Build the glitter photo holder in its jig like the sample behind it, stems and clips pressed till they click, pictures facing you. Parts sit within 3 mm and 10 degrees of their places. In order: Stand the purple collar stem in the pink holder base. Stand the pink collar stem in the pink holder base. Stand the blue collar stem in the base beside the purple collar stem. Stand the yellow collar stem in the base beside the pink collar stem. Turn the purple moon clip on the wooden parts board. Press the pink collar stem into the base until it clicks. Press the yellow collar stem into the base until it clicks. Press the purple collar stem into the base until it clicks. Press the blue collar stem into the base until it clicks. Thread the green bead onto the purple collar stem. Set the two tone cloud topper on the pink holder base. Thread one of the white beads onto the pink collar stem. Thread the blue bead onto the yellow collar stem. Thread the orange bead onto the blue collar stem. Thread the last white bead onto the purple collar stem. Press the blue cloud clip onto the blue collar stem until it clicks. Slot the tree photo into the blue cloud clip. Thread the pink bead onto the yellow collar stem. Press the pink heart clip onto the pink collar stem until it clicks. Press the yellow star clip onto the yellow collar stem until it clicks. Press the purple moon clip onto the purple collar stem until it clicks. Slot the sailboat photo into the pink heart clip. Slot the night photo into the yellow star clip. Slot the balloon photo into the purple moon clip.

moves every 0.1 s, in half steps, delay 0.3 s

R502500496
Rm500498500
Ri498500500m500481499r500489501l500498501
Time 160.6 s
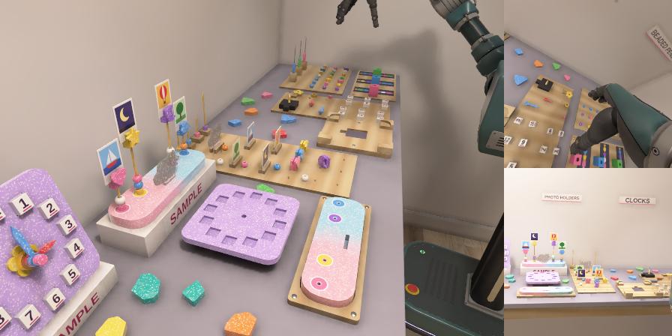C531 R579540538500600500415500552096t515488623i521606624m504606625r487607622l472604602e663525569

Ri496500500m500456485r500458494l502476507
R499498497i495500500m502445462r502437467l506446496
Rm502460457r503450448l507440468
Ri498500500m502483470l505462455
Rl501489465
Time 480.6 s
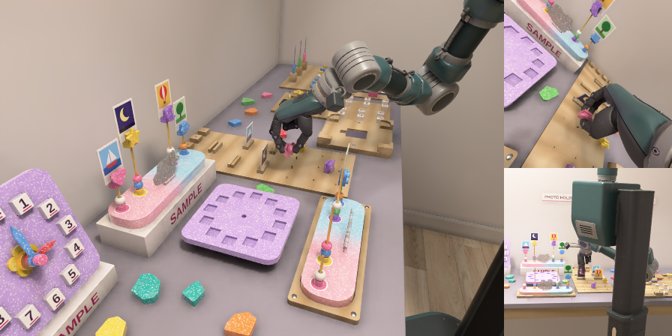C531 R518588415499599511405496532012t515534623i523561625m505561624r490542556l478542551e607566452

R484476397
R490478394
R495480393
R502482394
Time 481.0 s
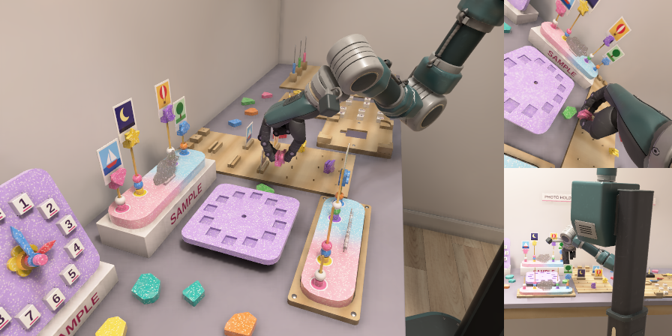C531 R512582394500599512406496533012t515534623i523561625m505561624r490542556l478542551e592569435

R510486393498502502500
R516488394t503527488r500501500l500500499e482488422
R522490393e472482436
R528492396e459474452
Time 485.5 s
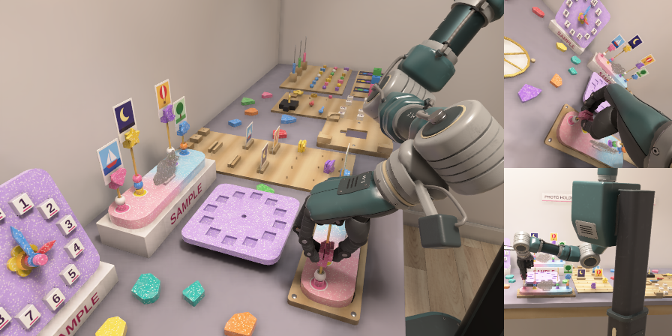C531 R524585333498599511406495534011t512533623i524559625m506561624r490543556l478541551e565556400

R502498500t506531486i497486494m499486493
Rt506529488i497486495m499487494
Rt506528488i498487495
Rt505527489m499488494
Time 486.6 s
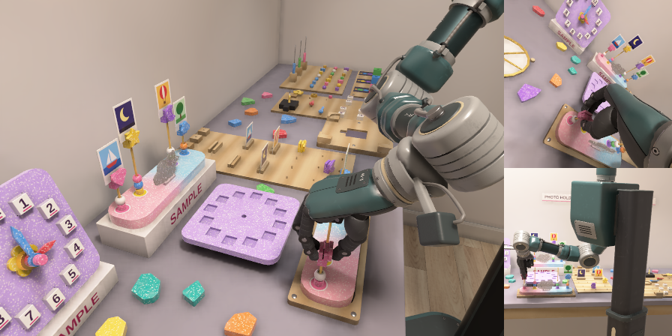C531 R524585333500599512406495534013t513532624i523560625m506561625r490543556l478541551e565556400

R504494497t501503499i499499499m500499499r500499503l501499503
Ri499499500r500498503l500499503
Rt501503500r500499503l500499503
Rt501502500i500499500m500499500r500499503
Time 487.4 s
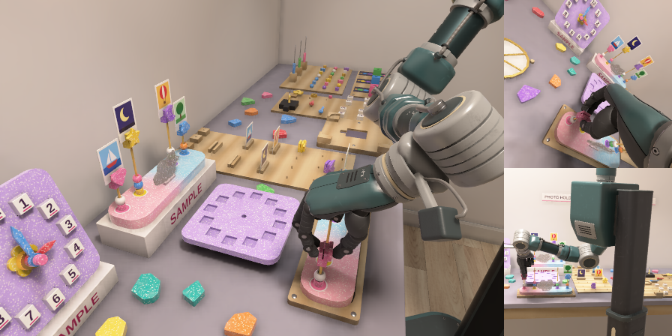C531 R524583333499599512406495534016t513531624i523561625m507563625r490541561l478540555e566556399

Rt501501500
R502498500t500501500i500499500m500499500
R502496500t500499500i500501500m500501500r500500499l500500499e510504496
R502494500t500499500i500502500m500502500e515506493
R504494499t500498500i500503500m500503500e515508491
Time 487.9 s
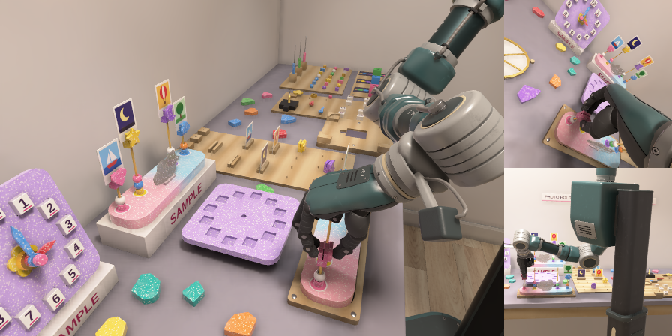C531 R524583333499599512406495534016t514531624i524561625m507563625r490540563l479539557e566556399

R502492500t500497500i500505500m500503500r500500501e515508491
R502488500t501496500i500506500m500504500r500500502l500500502e520508488
R504474497e538514473
R505458503r500500502e552518462
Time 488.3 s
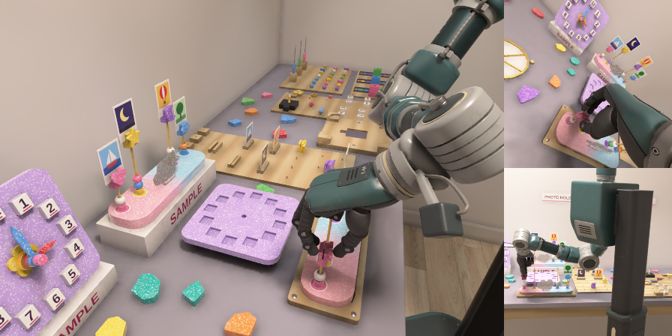C531 R524582333499599512406495534018t514529625i524562625m507564625r490541562l478539556e568558398

R506448525r500500502l501500501e562522469
R505446552498500502500l501500501e561524489
R507462584e551528524
R507482606498500502500l500500501e537530559
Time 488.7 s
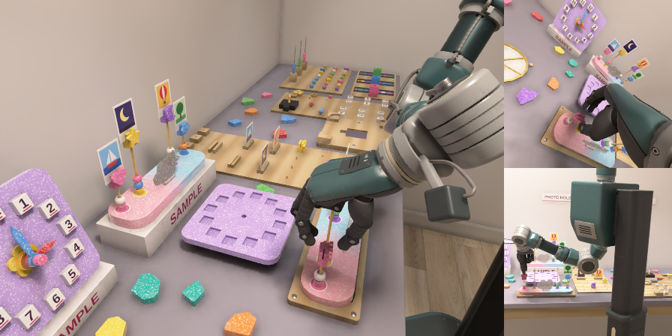C531 R524577334500599511406496534028t514525625i524568626m507568625r490540564l478539558e576560393

R508500616498500502500e525530585
R508506616496498503500e523526595
R510510614e527522597
R510514612498500500500e535514595
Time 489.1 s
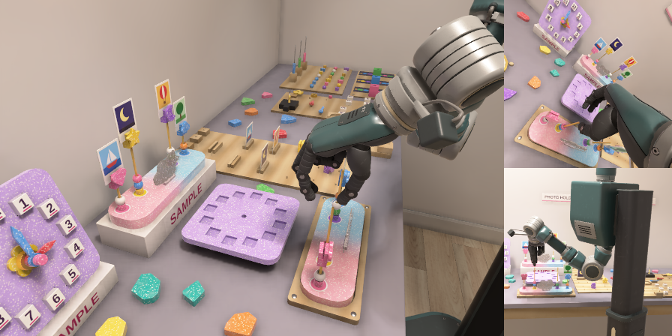C531 R525569349499600510406496534028t514525625i524568626m507568625r490540566l479539559e586566397

R509518610498500500500e541508596
R509520610498500500500e548504599
R509522610498498500500e560502589
R509524610498500502500e567496584
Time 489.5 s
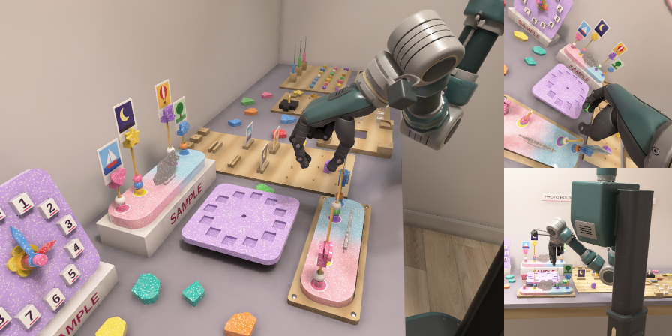C531 R526571374498600507406495534028t514525625i524568626m507568625r490540566l479539560e593571417

R509526608498500502500e570486587
R507526608498500502500e567476592
R507526608496498503500
R509528608
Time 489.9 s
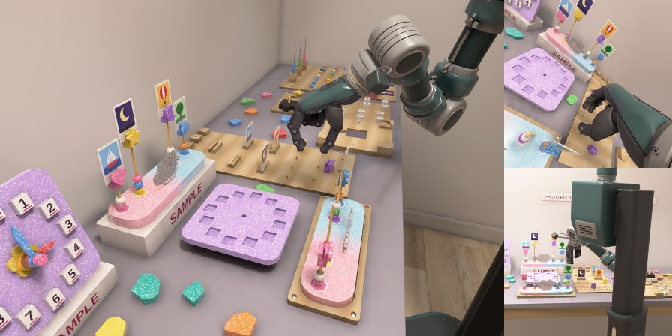C531 R528576397497600505406496533028t514525625i524568626m507568625r490540566l479539560e605571436

R509530606498500500500
R507532600498500500500
R505528586498500502500
R506522568498500502500
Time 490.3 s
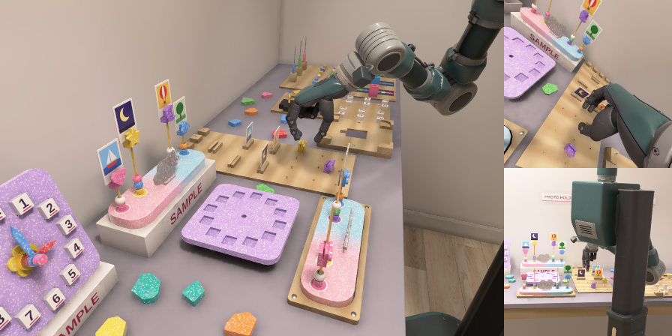C531 R529582421496600502406496533028t514525625i524568626m507568625r490540566l479539560e619565455

R505518550
R502516536
R502514524500500500500
R500510514e508488513
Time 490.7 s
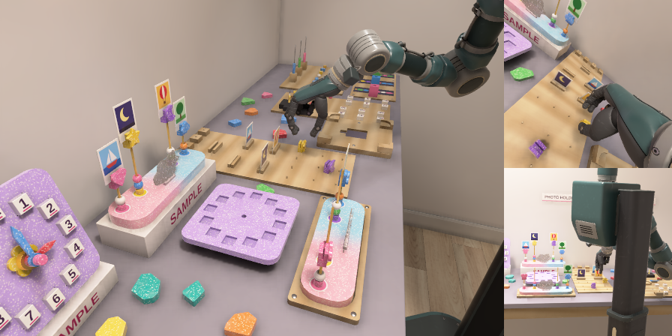C531 R530588440496600500406496533028t514525625i524568626m507568625r490540566l479539560e630557465

R501506506e504492510
hold
hold
hold
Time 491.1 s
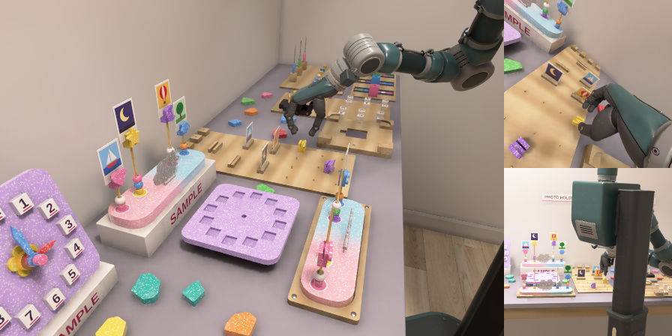C531 R530591446496600500406496533028t514525625i524568626m507568625r490540566l479539560e633555467

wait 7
R502514500500502500500
R502528502500504500500
R504538501500506500500
R502540502
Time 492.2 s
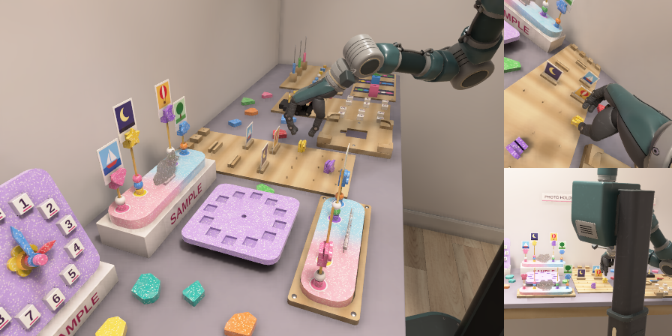C531 R530592446496600500406496533028t514525625i524568626m507568625r490540566l479539560e633554468

R502532500
R500518500500500500500
R502508498
hold
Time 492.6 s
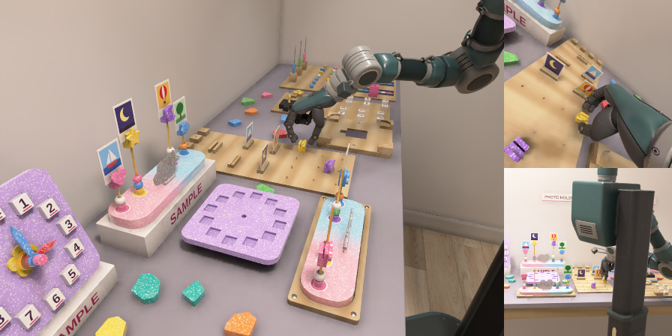C531 R531599447496600500407496536028t514525625i524568626m507568625r490540566l479539560e635556464

hold
hold
Rt501506500i500494500m500495500
hold
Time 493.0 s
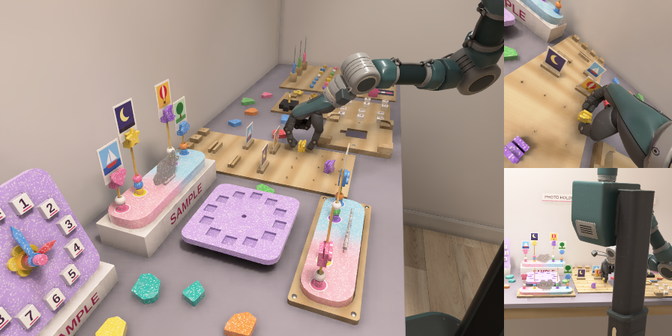C531 R531601447496600500407496536028t514525625i524568626m507568625r490540566l479539560e635557464

Rt500506500i500494500m500494500
Rt500505500i500495500m500494500
Rt500506498i499496499m499497499
Rt502518494i499492497m499493496r500500498l500500498
Rt503528488i498487495m499488494r500500497
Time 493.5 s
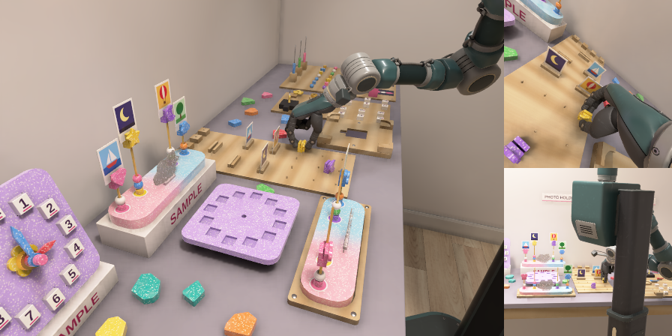C531 R531601447496600500407496536017t515531625i524562626m507563626r490540566l479539560e635557464

Rt503528488i498486495m499487494l501500497
Rt503528488r500500497
Ri497485494r500500497l501501498
Rm500487494l500500498
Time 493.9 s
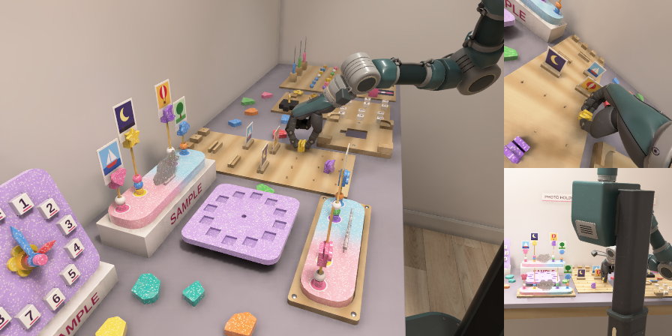C531 R531601447496600500407496536012t515534624i524561625m506561625r490540564l479539558e635557464

Rt503527488r500500497l500500498
hold
R500494500i498486494r500501497l500501498
R500488500
R500476498
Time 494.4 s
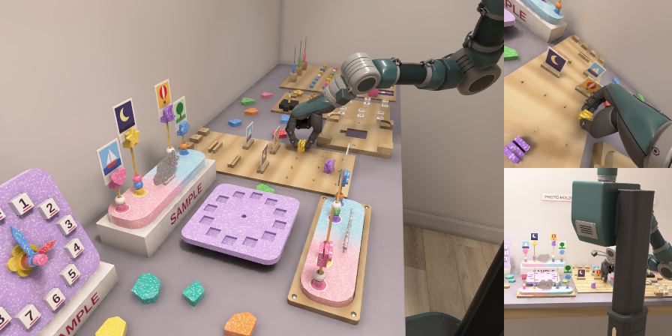C531 R531601447496600500407496536012t515534624i523561625m506561625r490540561l479540555e635557464

R502462498r499501498l500501498
R500456480
R501458449
R498462419e465526474
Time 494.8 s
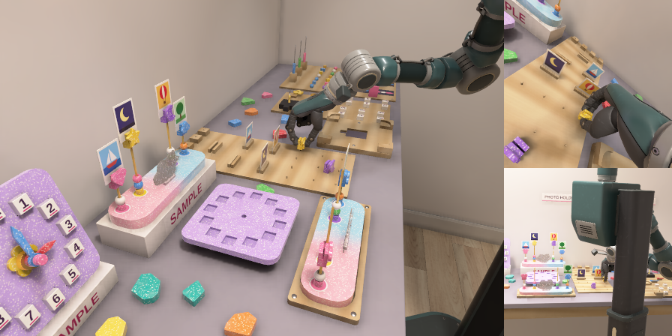C531 R531600447496600500407496536012t515534624i523561625m506561625r491541558l479541553e635556464

R496464399e455534461
R497466391e450540448
R499468389e448540438
R499470391e445538430
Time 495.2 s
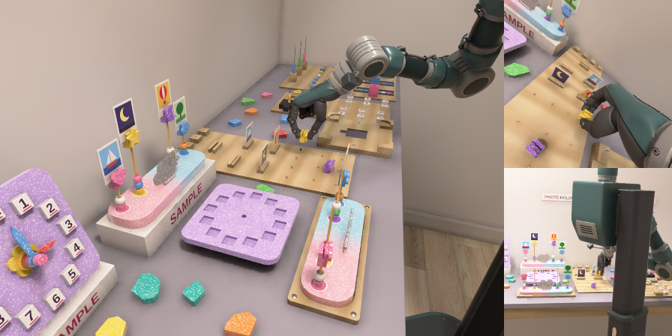C531 R530590438496600500407496536012t515534624i523561625m506561625r490542556l478541551e631559462

R497470391e444534425
R497470389e443528421
R497472389e445522416
R499472389e448516414
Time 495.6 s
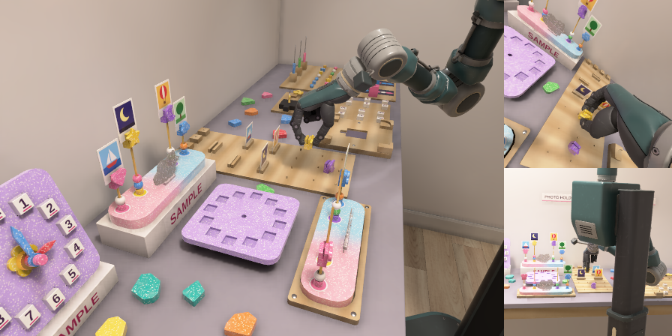C531 R530583415495600500407496536012t515534624i523561625m506561625r490542556l478541551e620567449

R499472389e452510411
R499472389e453504409
R499474389498500500500e458498410
R499474391e456492414
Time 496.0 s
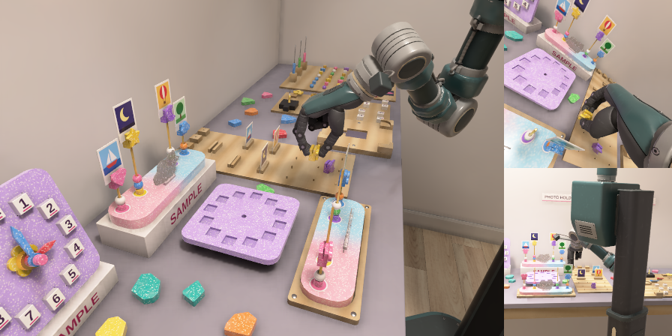C531 R529577392496600500407496535012t515534624i523561625m506561625r490542556l478541551e608572431

R499476391e438484434
R499480401e425478456
R498484419e435476465
R499488439
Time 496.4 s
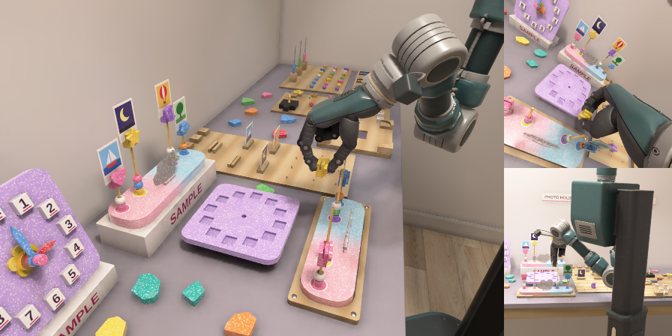C531 R528571368495600500407496535012t515534624i523561625m506561625r490542556l478541551e598572412

R502492453
R502496465
R502500475t502527489r500501500
R502502486e493496493
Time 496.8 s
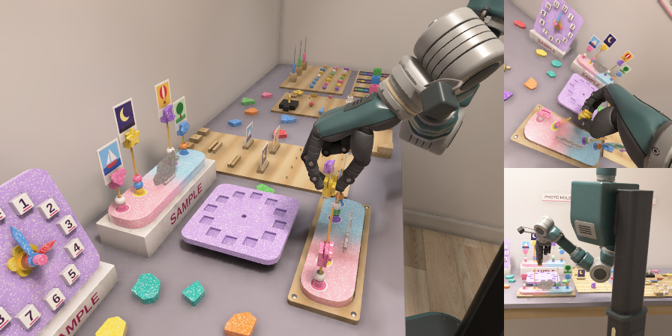C531 R527568351495600500406495535012t515534624i523561625m506561625r490542556l478541551e586567403

hold
R502500498
hold
hold
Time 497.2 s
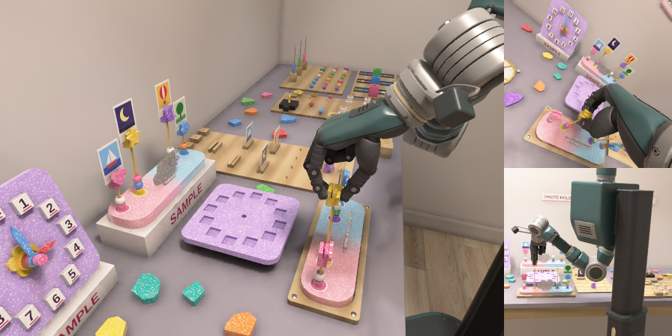C531 R527567345495600500406496535012t515534624i523561625m506561625r490542556l478541551e585566399

hold
hold
R502500502
hold
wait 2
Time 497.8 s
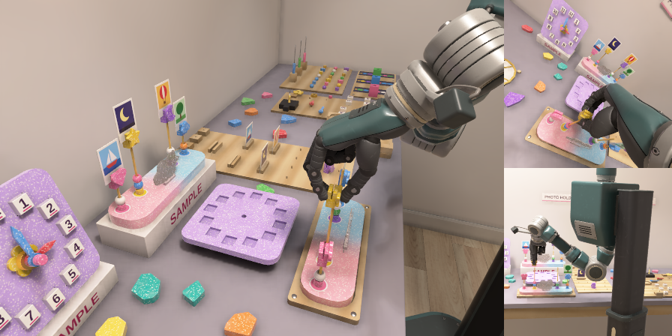C531 R527568345495600500406496535012t514534624i523561625m506561625r490543556l478541551e585566399

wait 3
R506502499
R508506501500502500500
R508508501e499500506
R504506499e494500509
R500504498e493498507
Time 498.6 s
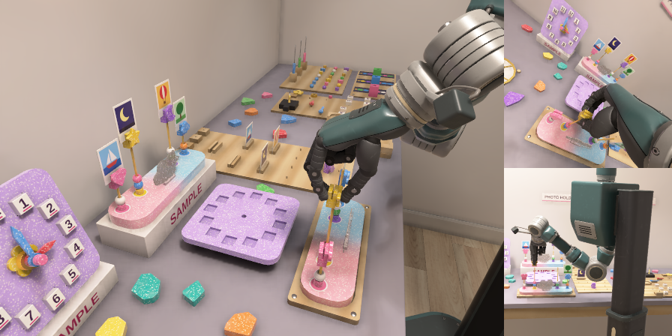C531 R528568345495600500406496535012t514534624i523561625m506561625r490543556l478541551e585566399

R500506500e495500507
R502506500e494500509
R504506499e493500507
hold
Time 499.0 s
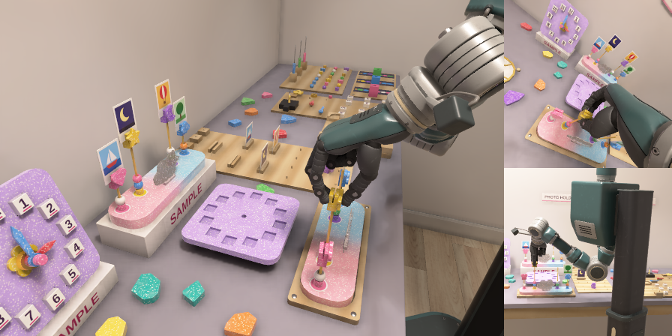C531 R528569345495600500407496536012t514534624i523561625m506561625r490543556l478541551e585566401

hold
hold
R502502500t503528488m499486493e495498505
R502508500t503528487e492498510
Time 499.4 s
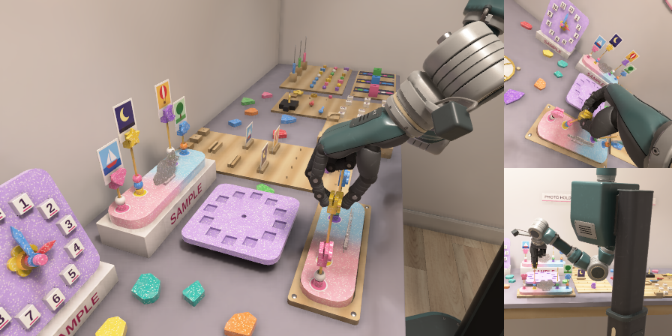C531 R528571345495600500407496536012t514534624i523561625m506561625r490543556l478541551e584566402

R502512500
R502512500t503529487i498485495
R502514500t503531486m499485493
R502520500t504531485i498484494
R502524500
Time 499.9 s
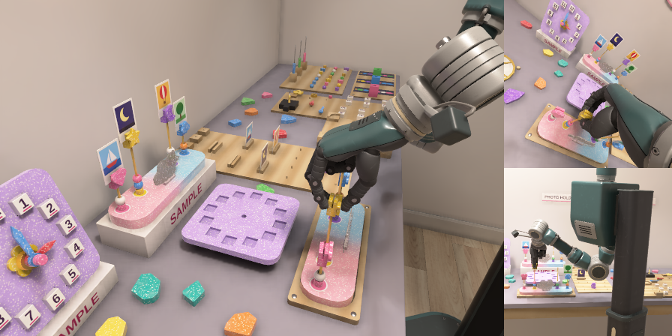C531 R528572345495600499407496536012t514534624i523561625m506561625r490543556l478541551e583566403

R502528500t505531485
R502528500
R502530502502500498500
Rt505533485i498484494
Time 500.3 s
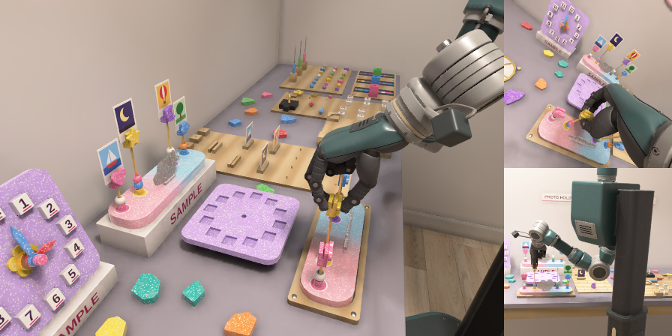C531 R528572345494600499407495536012t514534623i523561625m505561624r490543556l478541551e583566404

hold
hold
R502518500
R502508502
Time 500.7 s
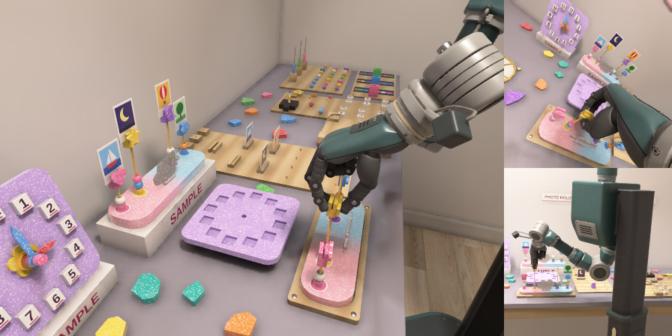C531 R528573345493600498407494536011t514534623i523560625m505560623r490543556l478541551e583567404

R502504500
R502500500e492496501
R502498500
hold
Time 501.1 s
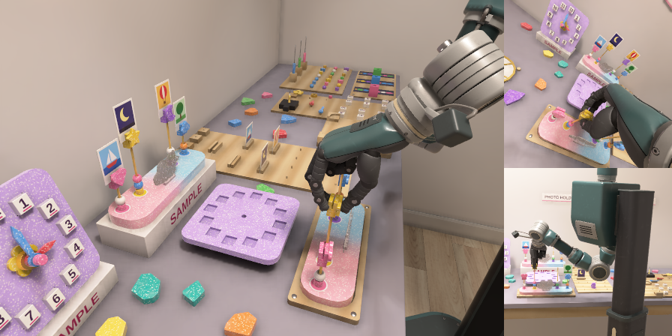C531 R528572345494600499407495536012t514534623i523560625m505561624r490543556l478541551e583567404

hold
Rt504525490i498488496m501489495
R502496500t502517494i499492497m501492497r500501499
R502494500t502512496i500494498m500495498e505500493
R502492500t501509498i500496499m500496499e508502490
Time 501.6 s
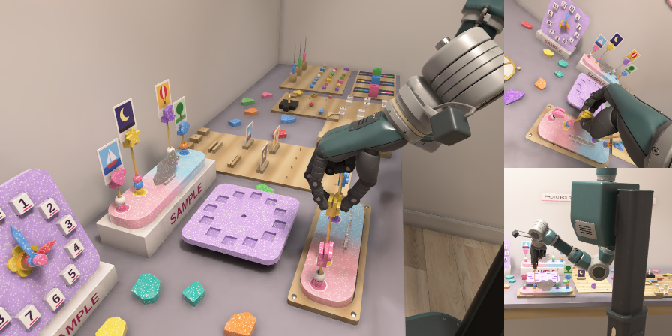C531 R528572345495600499407496536012t514534623i523561625m505561624r490543556l478541551e582566404

Rt501506499i500497500m500497499
R502496500t501505499i499498500m500498499r500500501
Rt500504499m500499499r500499502l500500501
Rt500503499i500499499r500499503l501499502
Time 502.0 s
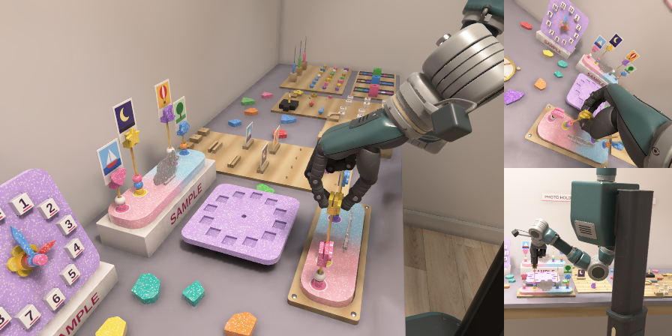C531 R528571345495600499407496536014t515532624i524561625m506561625r490543555l478541551e583566403

Rt500502499r500499503l501499503
Rm500499500r500499503l501499503
Rr500499503l500499503
Rt501502500i499500500r500499503
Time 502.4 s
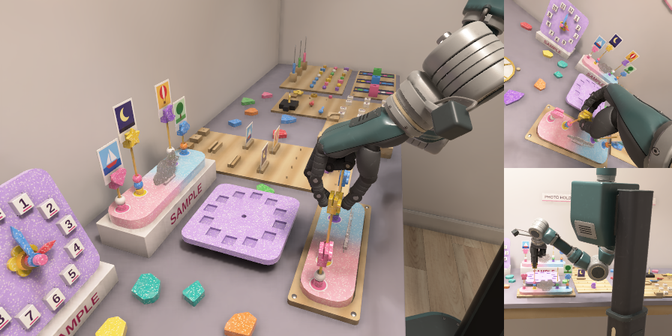C531 R528571345495600499407496536015t515532624i524562625m506562625r490542558l479541552e583566402

Rl500500502
Rr500500502
Ri500499500m499500500
R504502497t500501500l501500501
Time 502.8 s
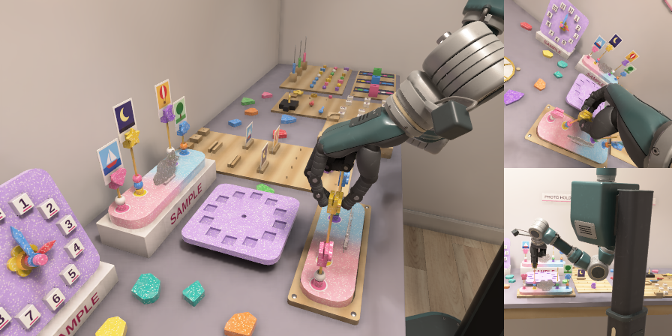C531 R528571345495600499407496536016t515531624i523562625m506562625r490541562l478540556e583566402

R504506497
R502508500e493498507
R502506500m501500500r500499501e490498510
Rt499502499
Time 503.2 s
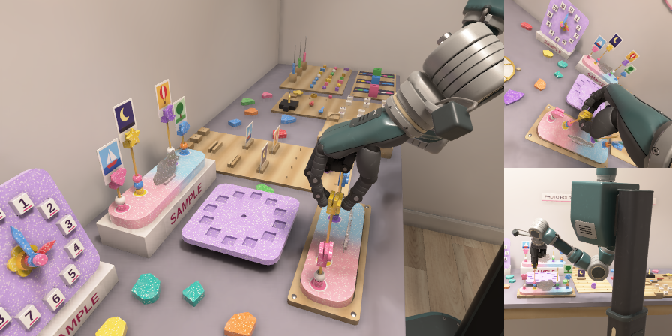C531 R528571345495600499407496536016t515531625i523562625m506562625r490541563l479540557e583566402

hold
hold
hold
Rt500501500
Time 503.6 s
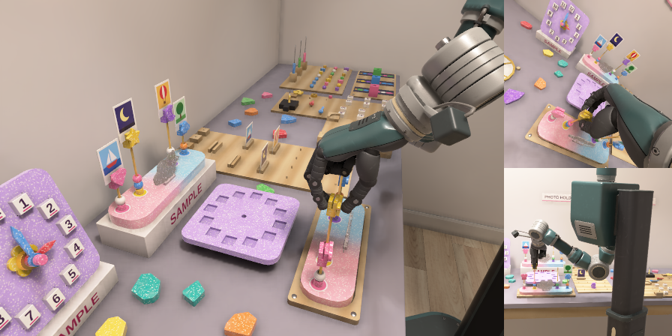C531 R528572345495600499407496536016t515531624i523562625m506562625r490540564l479540557e582566404

Ri501500500
Rt500499500i500501500m500501500
Rt500499500i500502500m500502500
Rt500498500i499502500m500502500
Rt500497500i500504500m500503500
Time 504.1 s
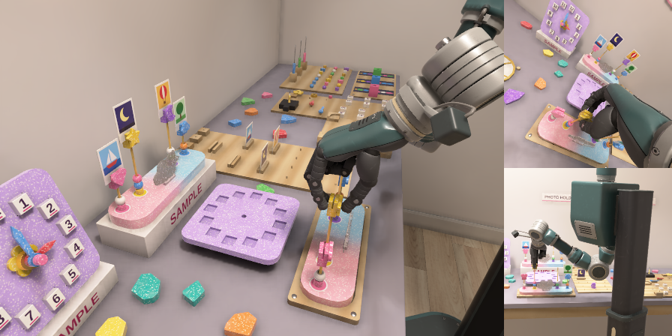C531 R528572345495600499407496536016t515531624i524562625m507563625r490540564l479540557e582566404

Rr500500501l500500501
hold
Rr500500501l500500501
Rr500500501l500499501
hold
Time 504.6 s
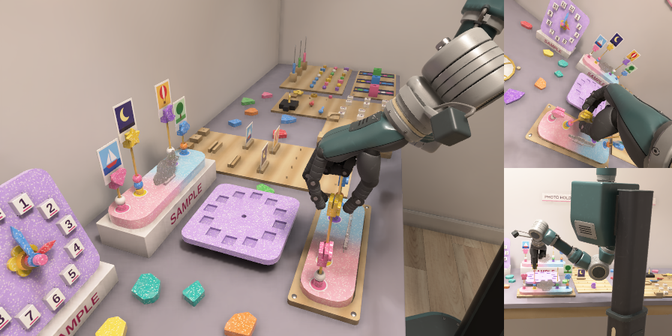C531 R528572345495600499407496536023t514528624i523566625m507566625r490540564l479540558e582566404

hold
R502498500500498500500
R502498502500496500500t501499500
R502498502
R502498502500496500500
R502498500
hold
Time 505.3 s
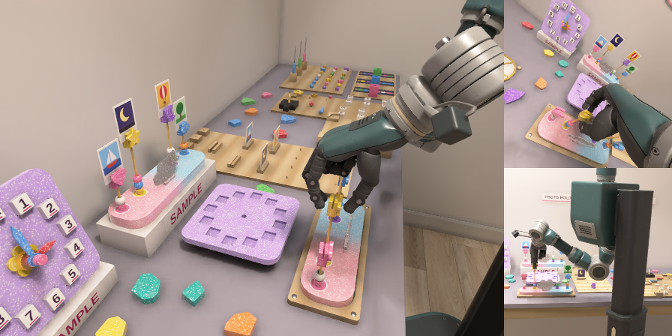C531 R528572345495600499406496535024t515527624i524567625m507566625r490540566l479539559e582566404

hold
Rt500504500i500495500m500495500
hold
Rt500504500i500495500m500495500
Rt500504500i500495500m500496500
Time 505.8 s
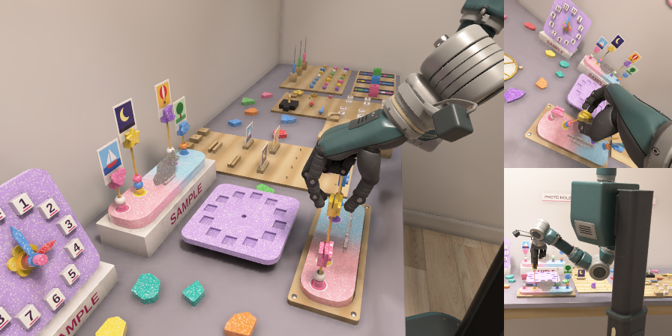C531 R528572345495600499406496533025t515527624i524567625m507566625r490540566l479539559e582566405

Rt500501500
Rt501510497i499495498m499495498r500500499
Rt502522492i498491496m499491495r500500497l500500498
Rt503530487i498487494m499487493l501500497
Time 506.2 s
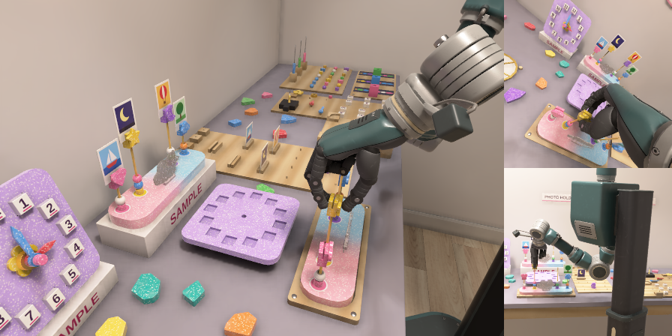C531 R528572345495600499406496533016t515530624i524561626m507561626r490540566l479539559e582566405

Rt503528488r500500497
Rt503528488i498485494m499486493r500500497l501501497
hold
Rr500500497l500500498
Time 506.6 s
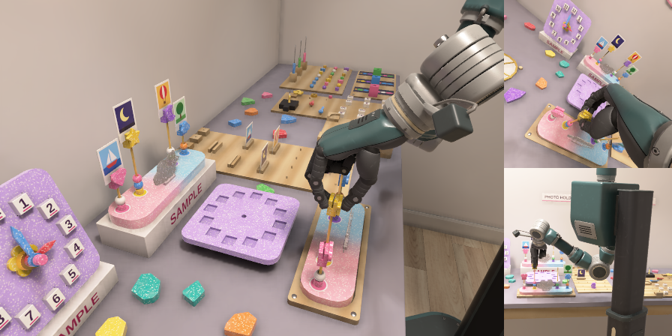C531 R528572345495600499406496533012t516533624i523560625m506560625r491540563l479539557e582566405

Rr500500497l500500498
hold
R502500500500502500500
R502504500r499501498l500501498
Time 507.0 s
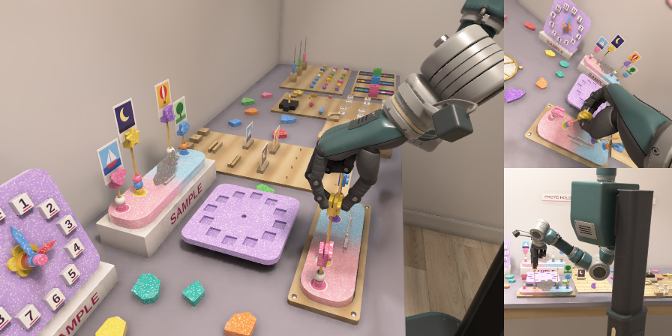C531 R528572345495600499406496533012t516533624i524560625m505560625r491540560l479539554e582566405

R502510500
R504516499
R502524500t502527489r500502499l500501499
R502528500t502528488
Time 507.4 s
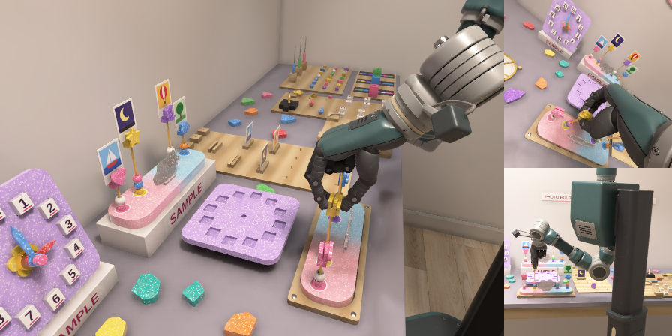C531 R528572345495600499406496534012t516533624i524560625m505560625r490540557l479540552e582566405

R502534500t503530487m500486494
R502536500502500498500t504532485i497484494m500485493r500501500
R502536500t504534484i497483493m500485493
Rm499484493
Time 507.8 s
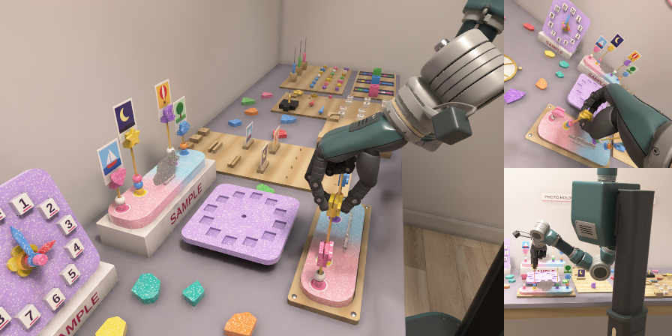C531 R528572345494600498406495534012t515533624i524559625m505559624r490542556l478541551e583567405

Rt504536483i497482493
hold
hold
R502522500t504535483i496483493
